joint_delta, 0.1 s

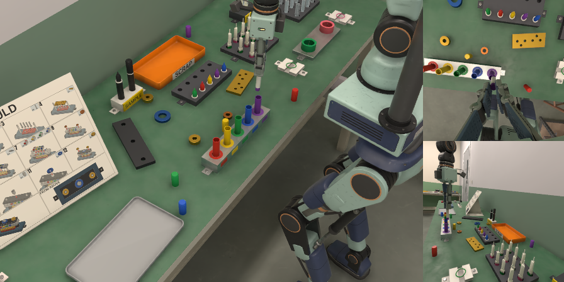R joints -18 6 17 132 -3 42 6, 306 183 188, 1 0 -100, 51 -86 1, 11. Torso joints 373. Base. Camera -387 1126 1051, 48 -52 -70, -73 -68 1

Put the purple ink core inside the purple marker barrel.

R494506505511501485510489 B500500500
